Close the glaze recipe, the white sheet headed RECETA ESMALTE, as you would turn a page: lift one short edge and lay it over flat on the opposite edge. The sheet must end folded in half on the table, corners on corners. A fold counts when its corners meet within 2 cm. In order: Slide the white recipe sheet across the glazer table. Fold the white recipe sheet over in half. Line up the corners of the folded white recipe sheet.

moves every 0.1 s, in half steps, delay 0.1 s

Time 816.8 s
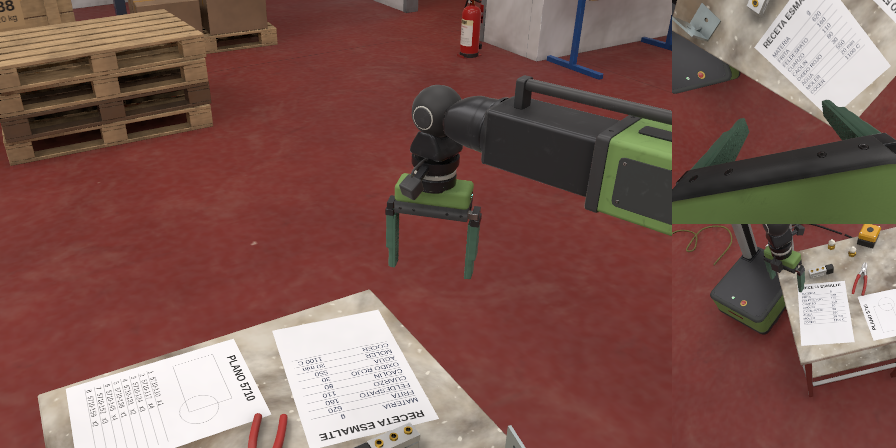C531 R532656477500600500405500532110e549589460

hold
R490500495500510500500
R475500488500524500500
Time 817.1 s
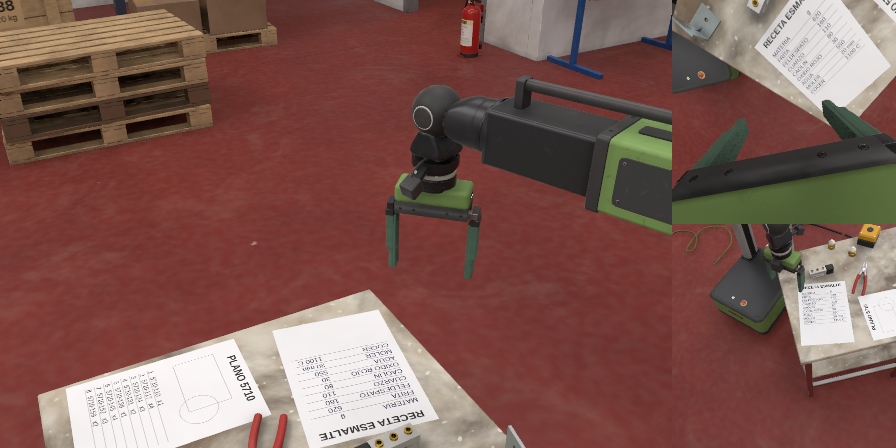C531 R532656477500600500405500533110e549589460

R460500479500538500500
R454500476500544500500
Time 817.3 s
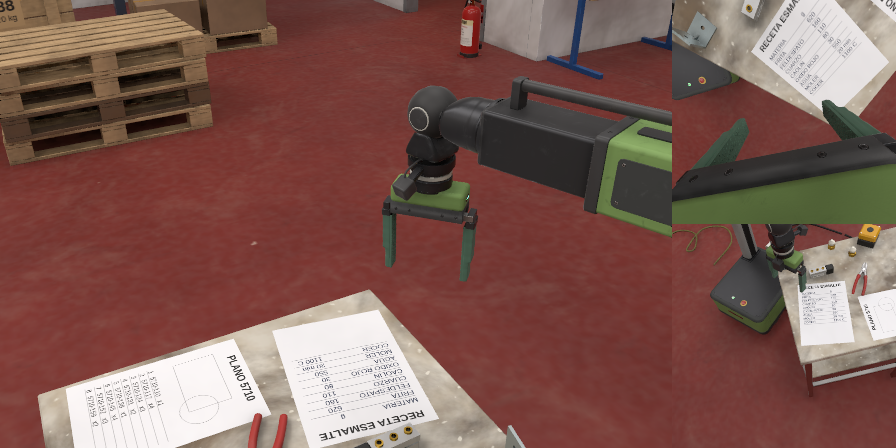C531 R529656476500600500408500540110e548589459

R452500476500546500500
R452500476500546500500
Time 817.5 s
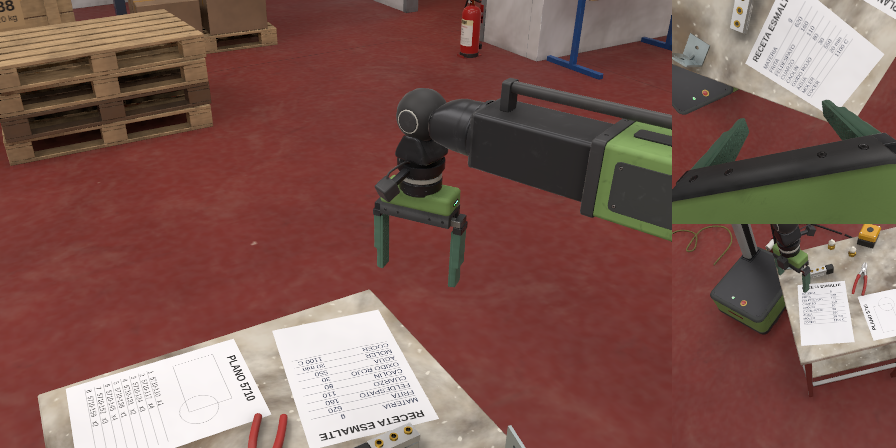C531 R525656474500600500415500552110e544589458

R452500476500546500500
R452500476500546502500
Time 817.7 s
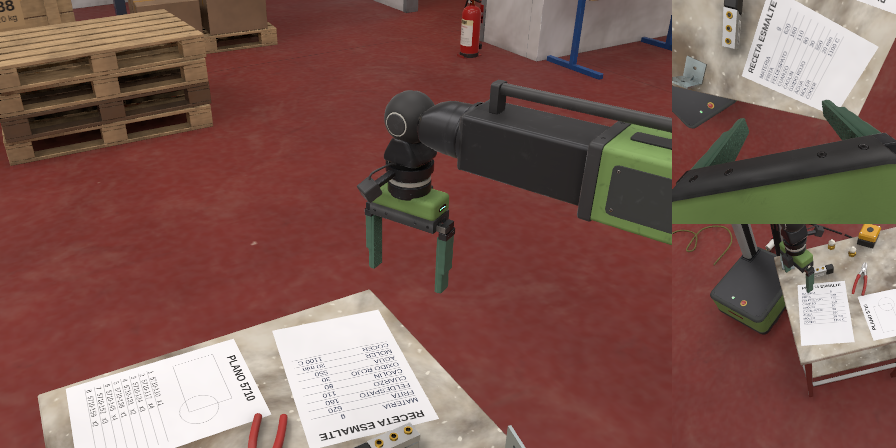C531 R521656472501600500423500563110e541589456

R450500476500546502500
R452500476500546502500
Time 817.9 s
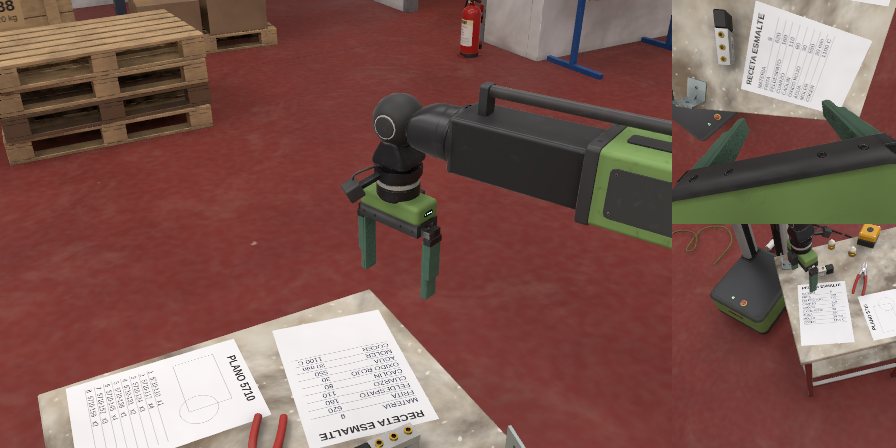C531 R517656470500600500432500573110e537589454

R450500476500546500500
R452500476500546500500
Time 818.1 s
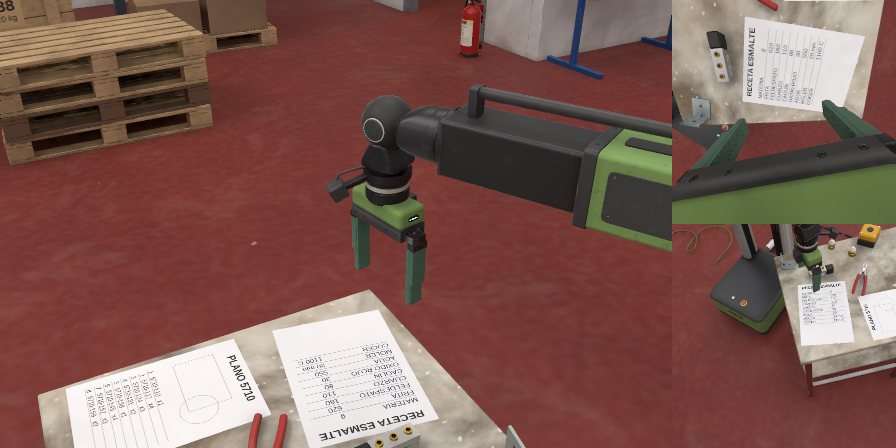C531 R513656468500600500443500582110e533589453

R452500476500546500500
R452500476500546502500
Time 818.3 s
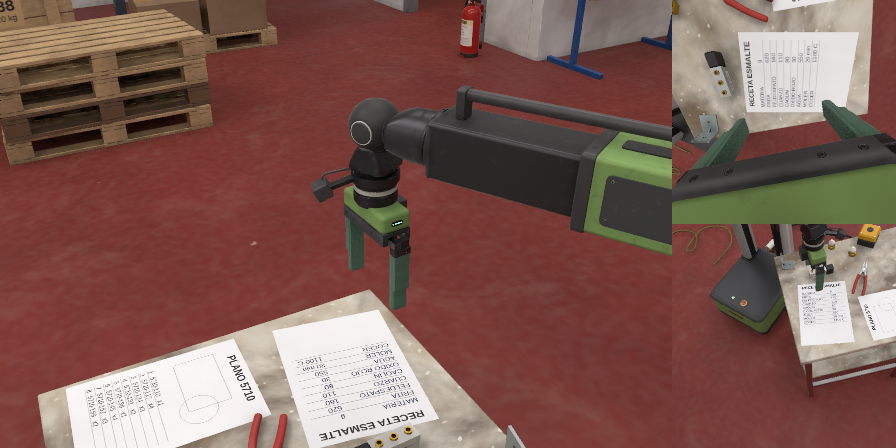C531 R508656466500600500455500589110e529589451

R462500481500536502500
R477500488
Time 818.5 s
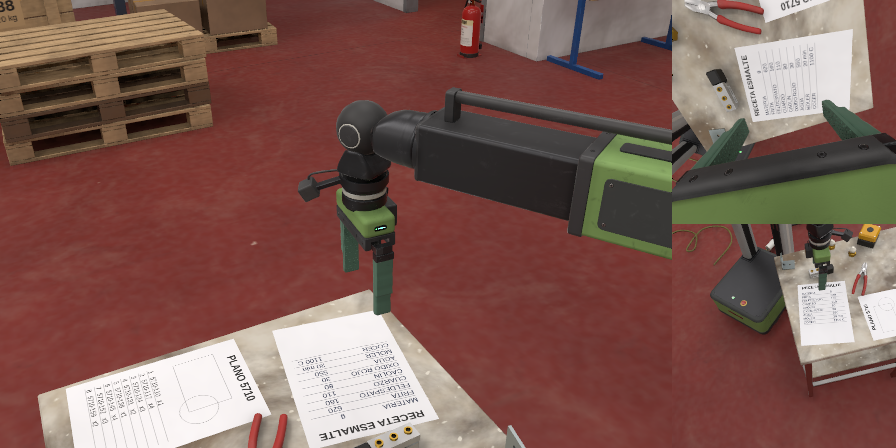C531 R504656464500600500467500595110e525589450

R492500495500508500500
hold
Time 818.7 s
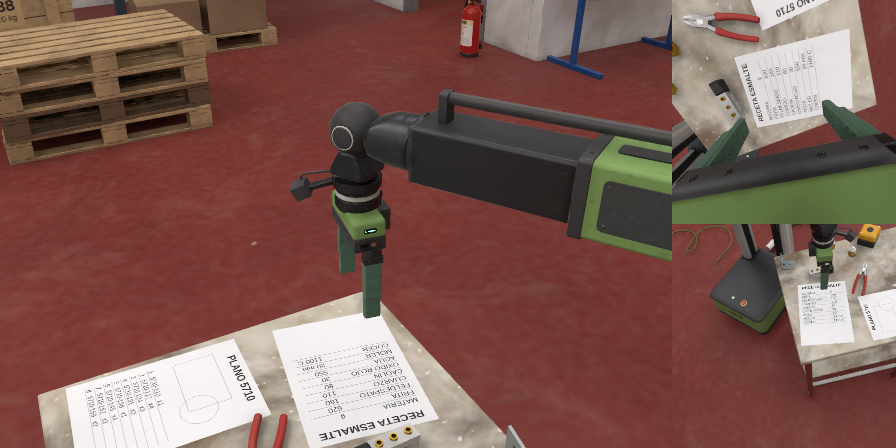C531 R502656463500600500473500596110e523589449

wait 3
R500506502e500506504
R500518502e500518504
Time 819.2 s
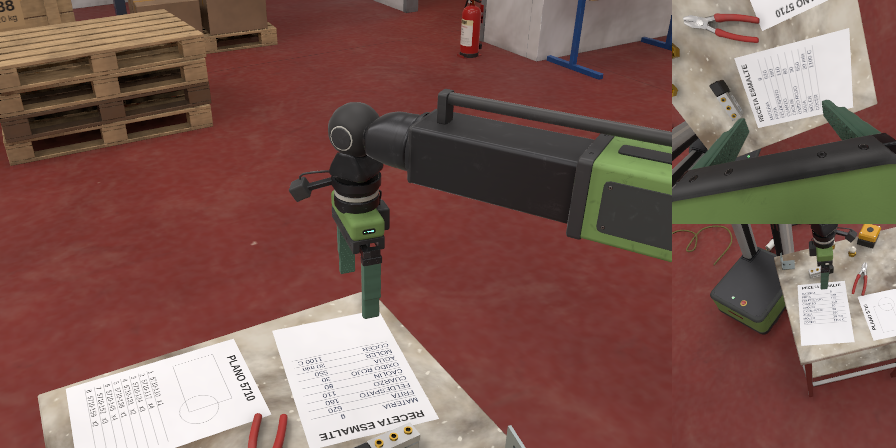C531 R502656463500600500473500596110e523589448

R500532500e500532502
R500546500e500544502
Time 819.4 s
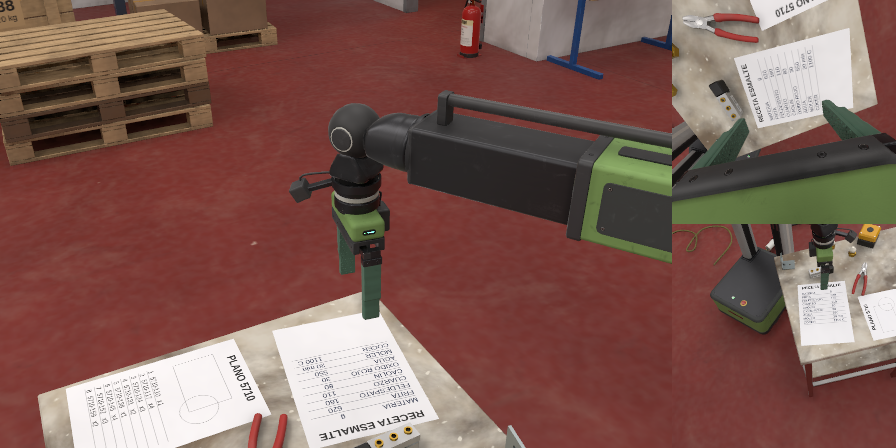C531 R502657463500600500473500596110e523590449

R500560500e500552502
R500570500e500556502
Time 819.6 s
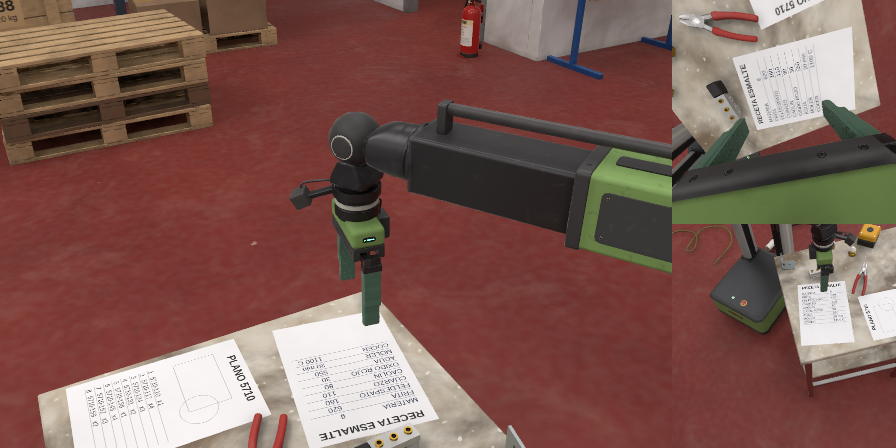C531 R502660463500600500473500596110e523593448

R500568500e500556502
R500570500e500556502
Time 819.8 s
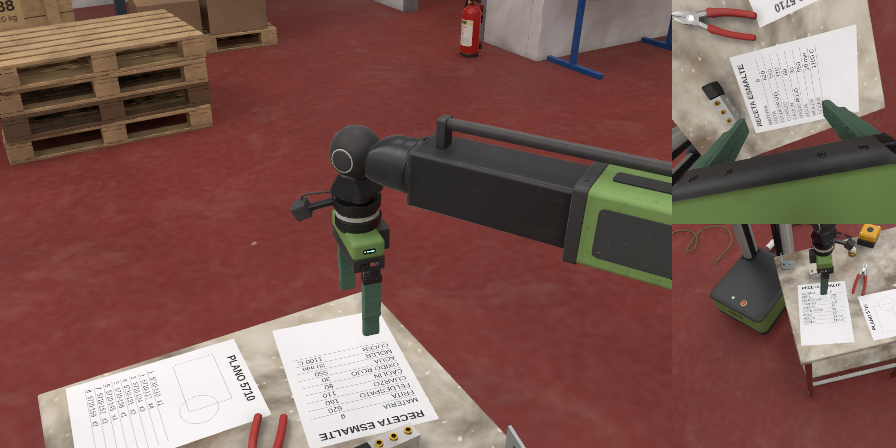C531 R502665463500600500473500596110e523598448

R500568500e500556502
R500570500e500556502
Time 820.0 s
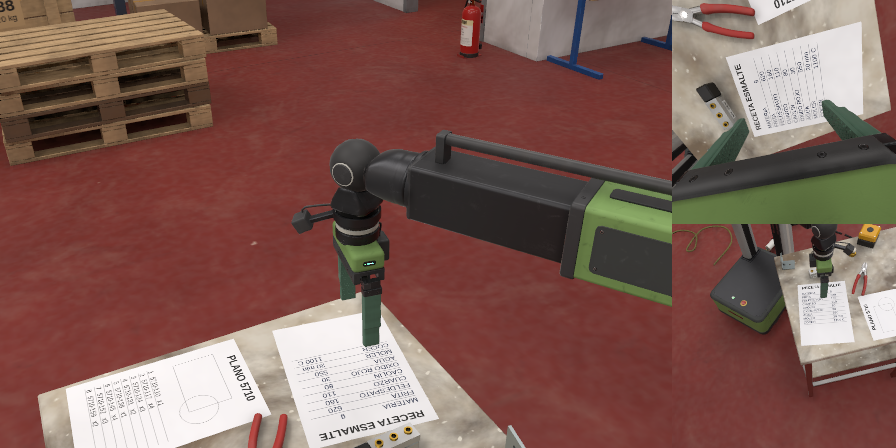C531 R502670463500600500473500596110e523603448

R500568500e500556502
R500570500e500556502
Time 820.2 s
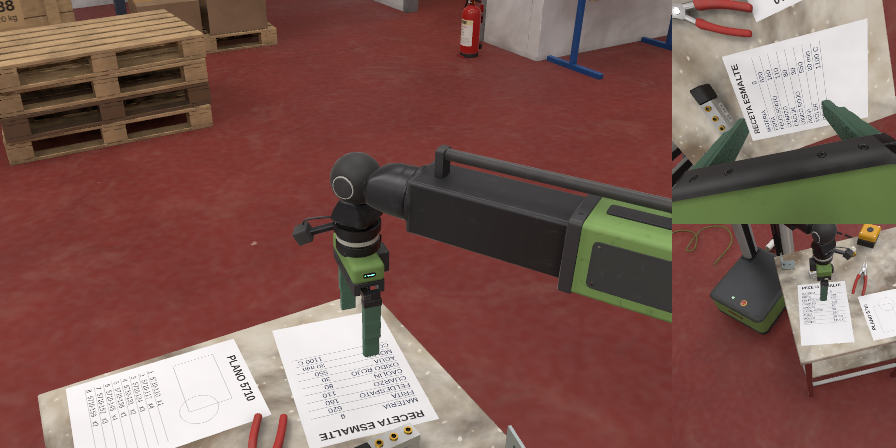C531 R502675463500600500473500596110e523608448

R500568500e500556502
R500568500e500556502
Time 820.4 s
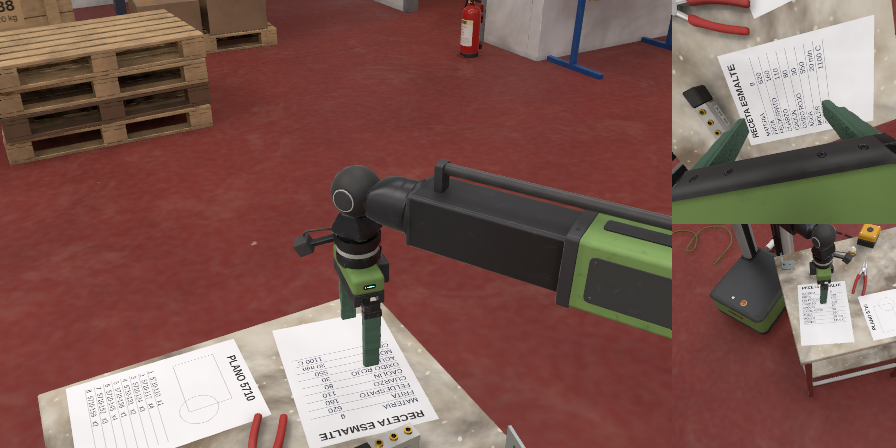C531 R502680463500600500473500596110e523613448

R500570500e500556502
R500570500e500556502
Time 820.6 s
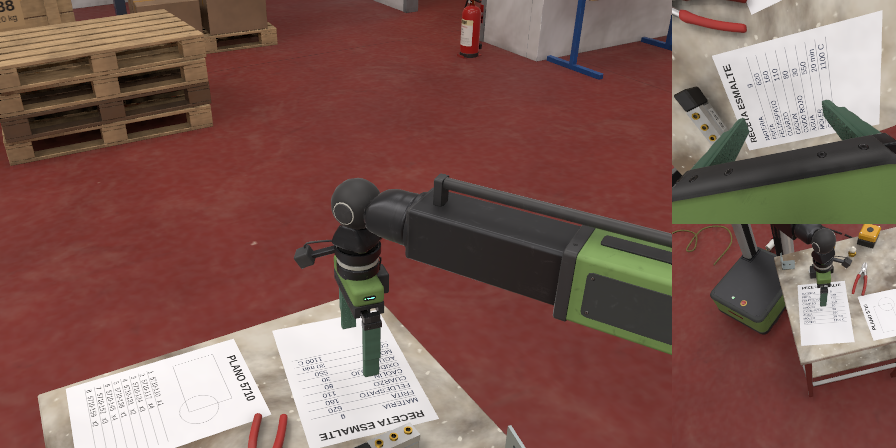C531 R502685463500600500473500596110e523618448

R500568502e500556502
R500566502e500556502
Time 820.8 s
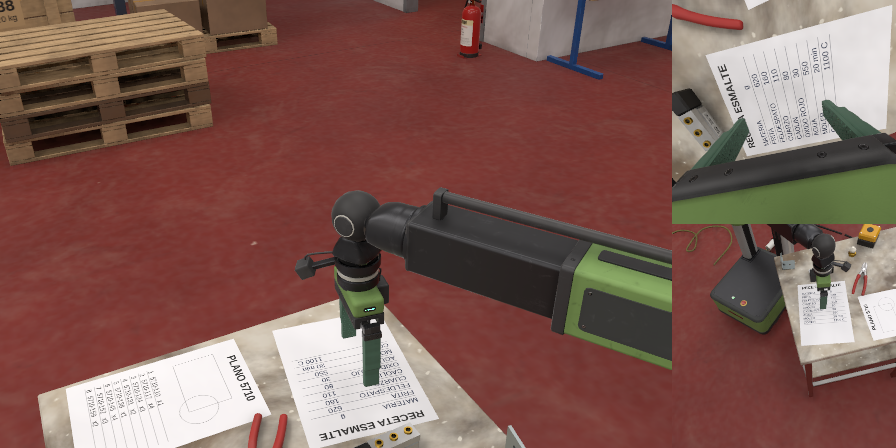C531 R502690463500600500473500596110e523623448

R500558500e500556502
R500544500e500544502
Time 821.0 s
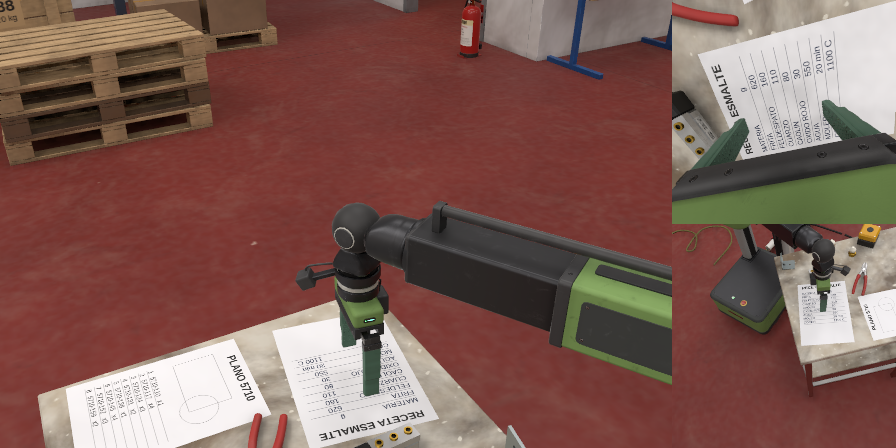C531 R502695463500600500473500596110e523628449

R500526500e500526502
hold
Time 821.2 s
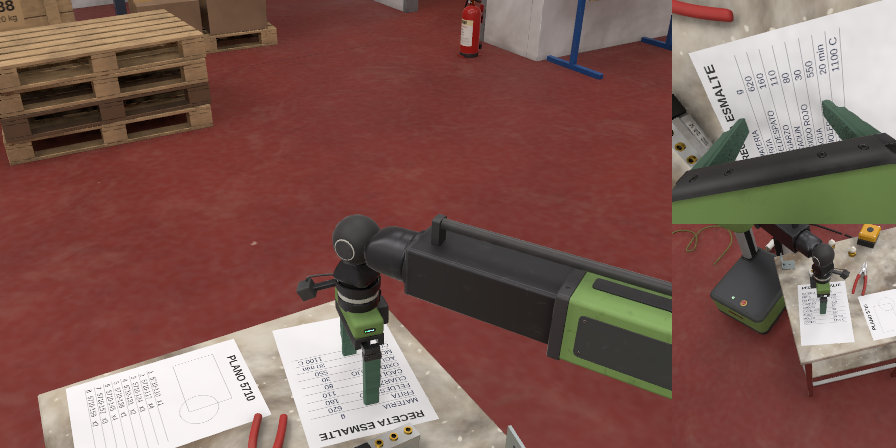C531 R502700463500600500473500596110e523633448

hold
hold
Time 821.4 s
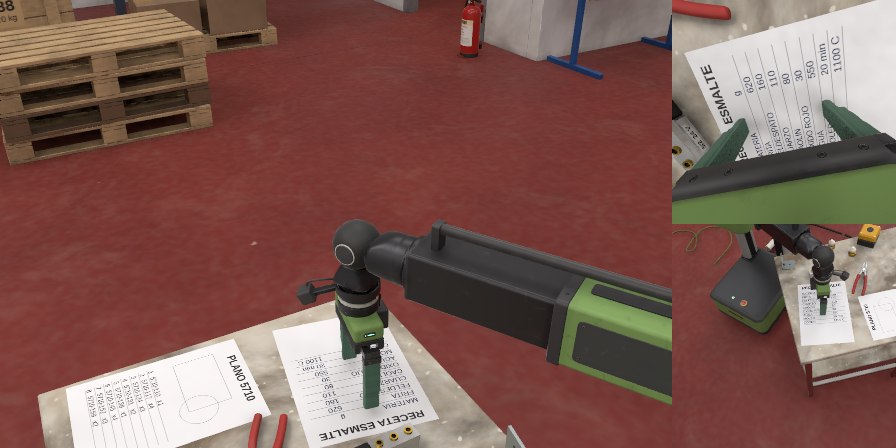C531 R502701463500600500473500596110e523634449

hold
R500502500
hold
R500506500
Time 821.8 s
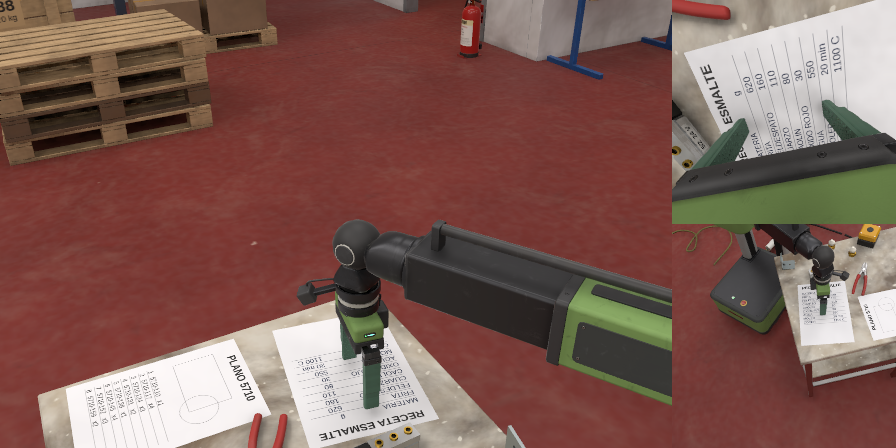C531 R502701463500600500473500596110e523634449

R500506500
R500510500
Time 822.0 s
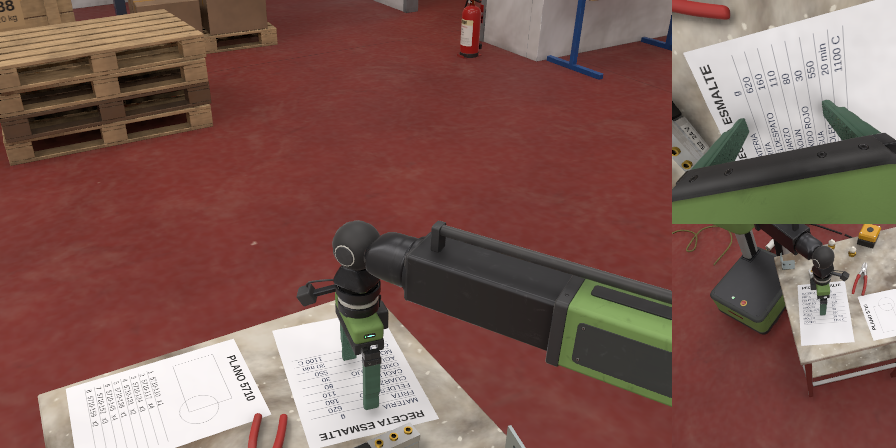C531 R502702463500600500473500596110e523635448

R500510500
R500512500
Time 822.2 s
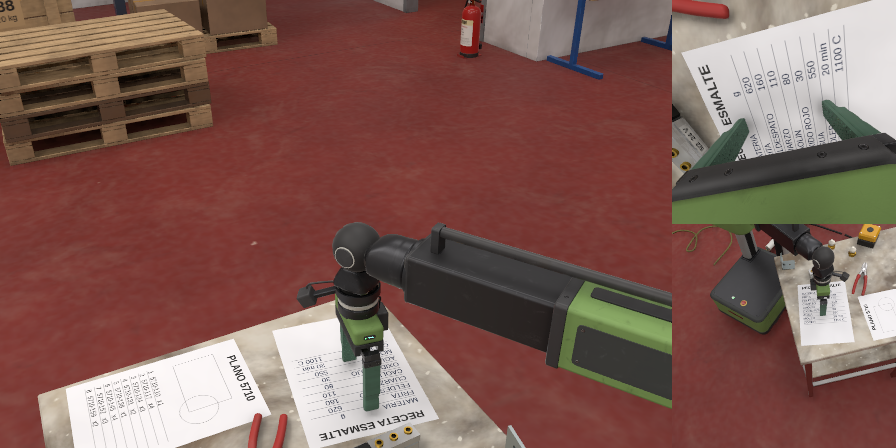C531 R502703463500600500473500596110e523635448

R500510500
R500510500
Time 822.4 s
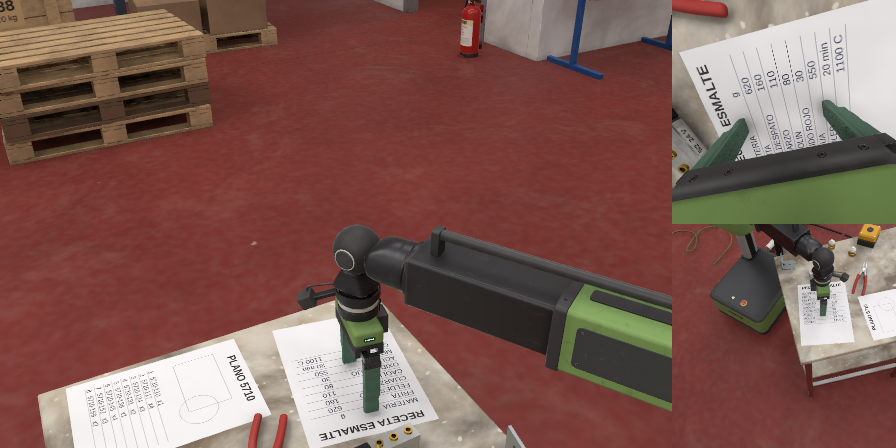C531 R502704463500600500473500596110e523636448

R500510500
R500508500
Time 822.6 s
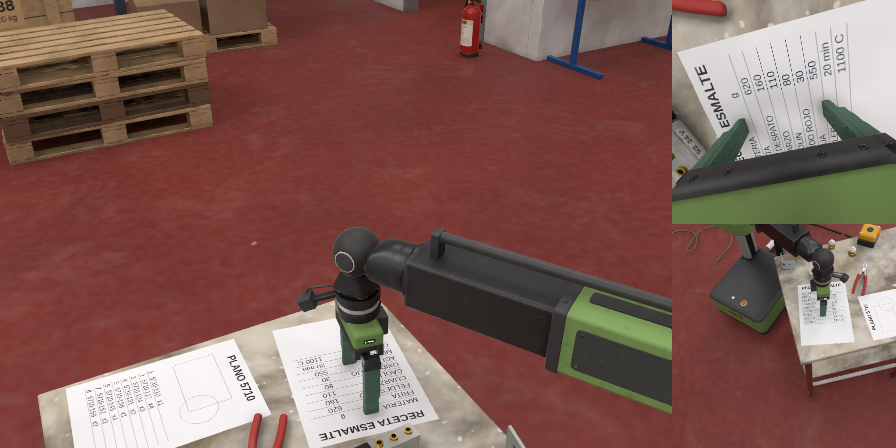C531 R502704463500600500473500596110e523637448

R500500502e502498498
hold
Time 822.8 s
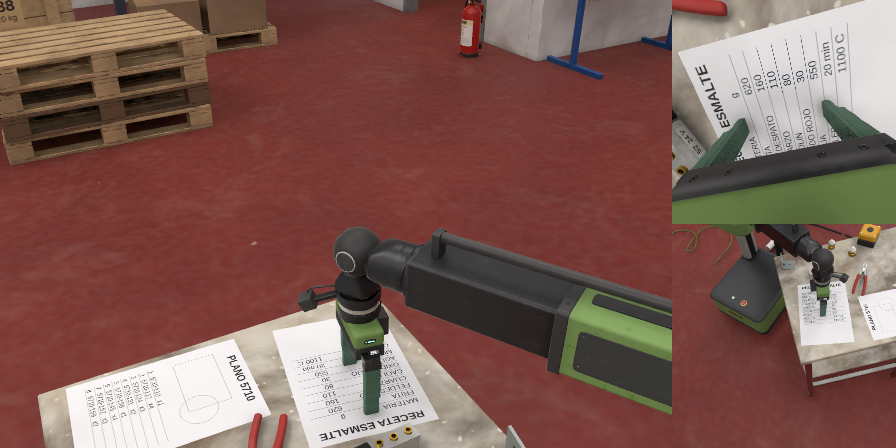C531 R502704463500600500473500596110e523638449

R496504502500500500500
hold
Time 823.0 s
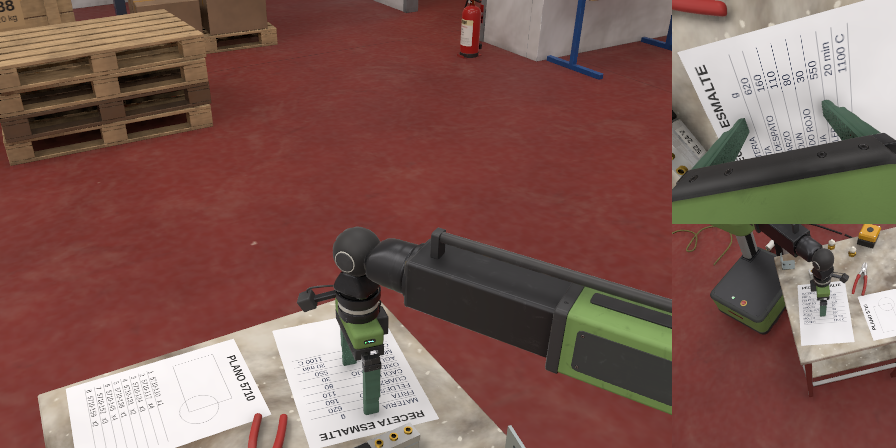C531 R502704463500600500473500596110e523637449

hold
hold
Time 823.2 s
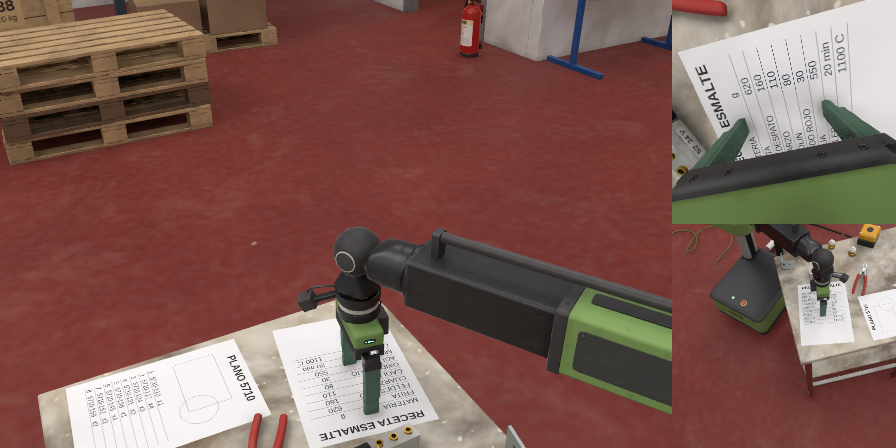C531 R502704463500600500473500596110e523638449

hold
R496502502
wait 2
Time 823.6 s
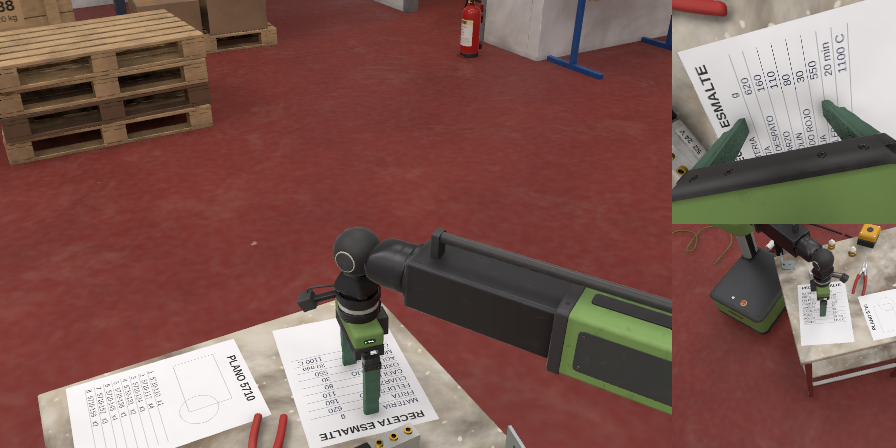C531 R502704463500600500473500596110e522638449

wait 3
R498500502
hold
hold
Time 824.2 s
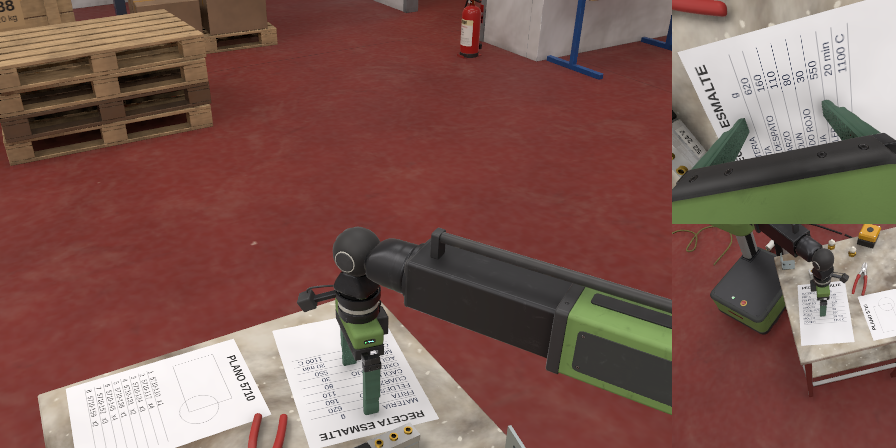C531 R502704463500600500473500596110e523638449

hold
R498500524500496500500
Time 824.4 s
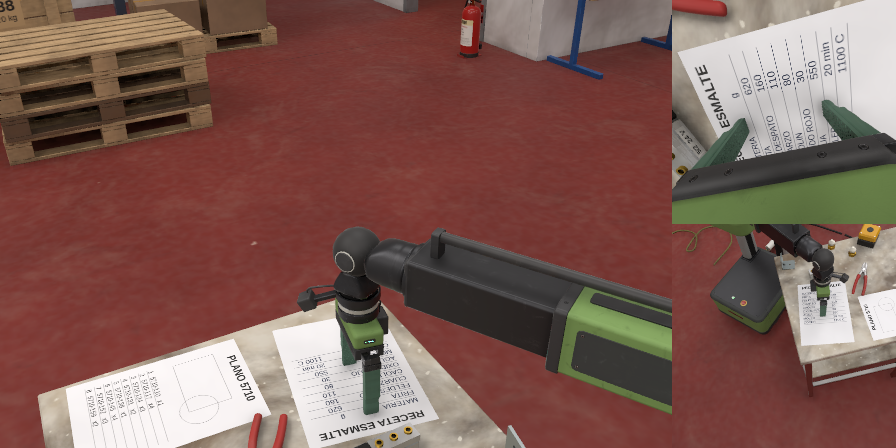C531 R502704463500600500473500596110e523637449

R500500546500492500500
R500500572500486500500
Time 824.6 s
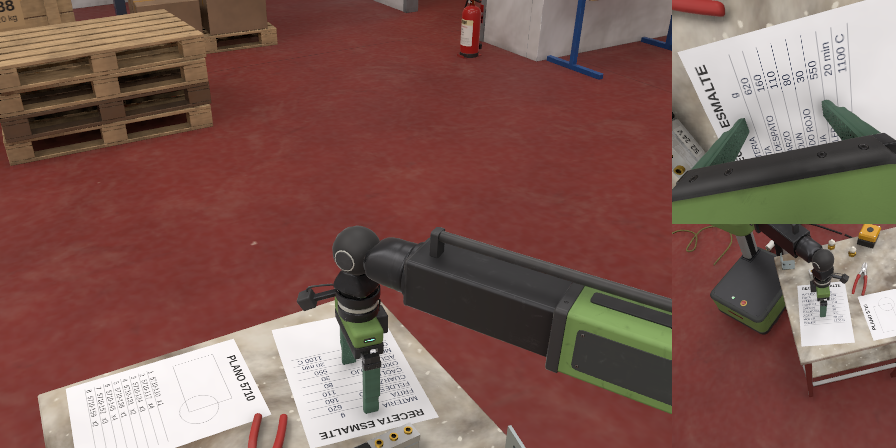C531 R502704464500600500472500596110e523637449

R501500584500484500500
R502500594500482500500
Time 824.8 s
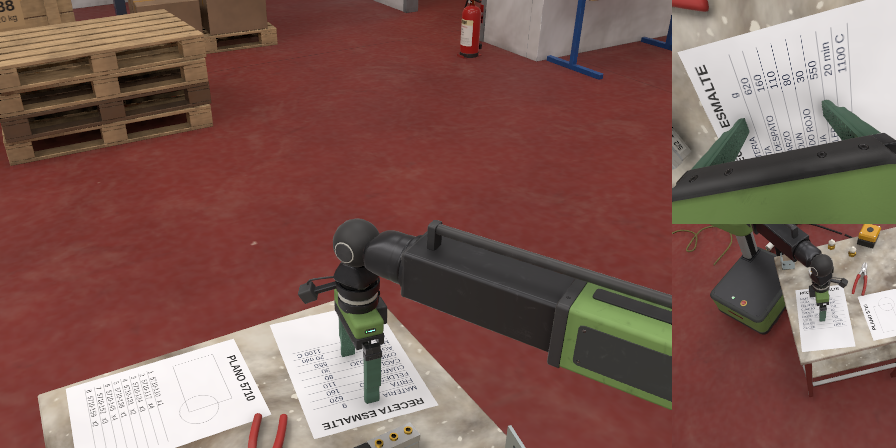C531 R502704471500600500468500595110e522637454

R502500594500482500500
R504500588500484500500
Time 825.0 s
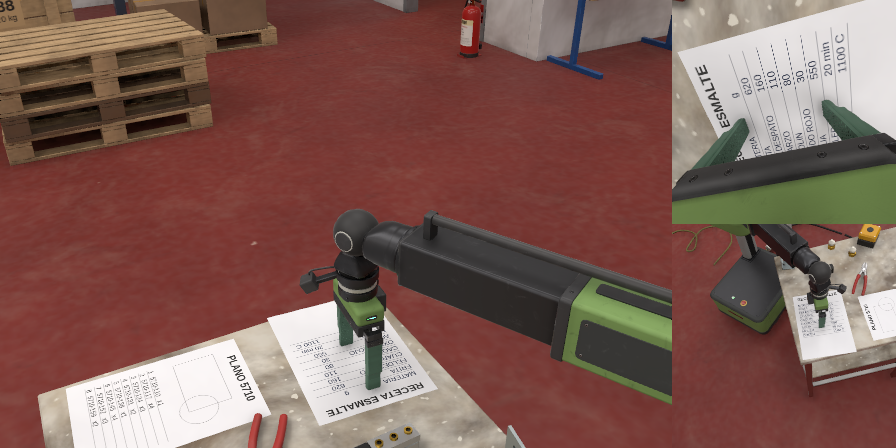C531 R502704478500600500463500593110e522637461

R503500574500486500500
R502500550
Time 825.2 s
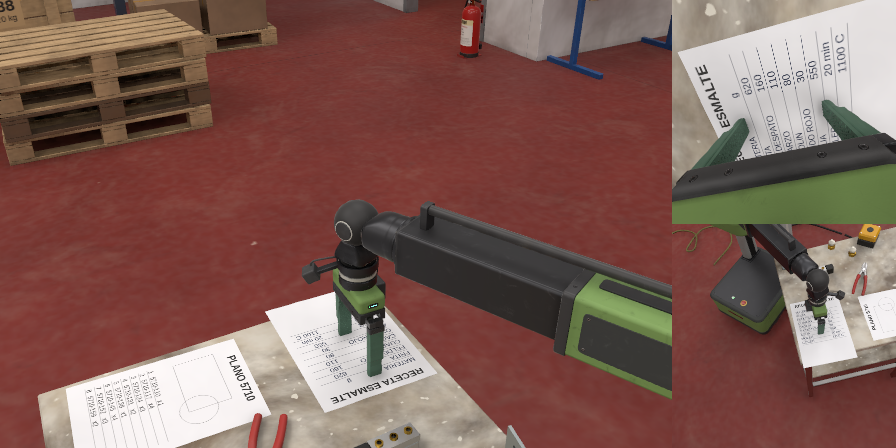C531 R503704486500600500459500591110e522637468

hold
R501500510500498500500
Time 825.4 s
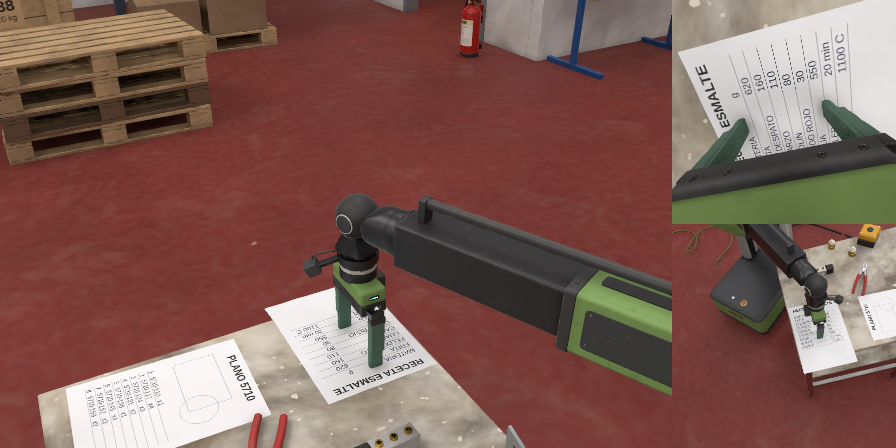C531 R503704490500600500456500590110e522637473

R500500504
hold
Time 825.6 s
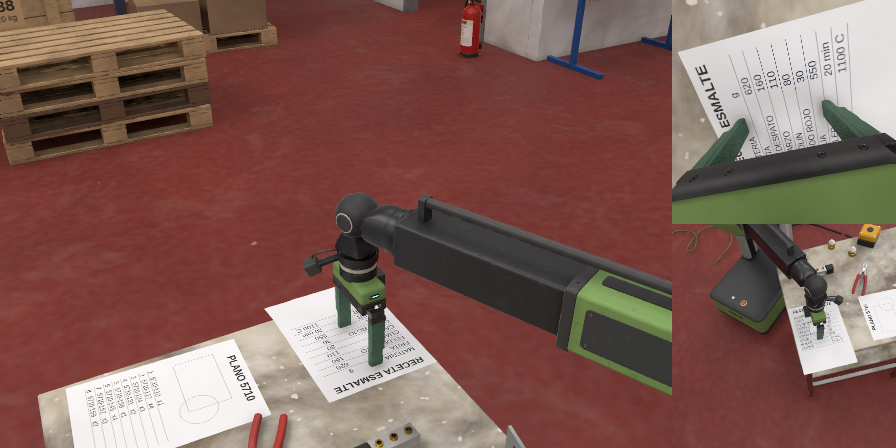C531 R503704490500600500456500590110e522637474

hold
R500498500490500519500
R500490502481500538500
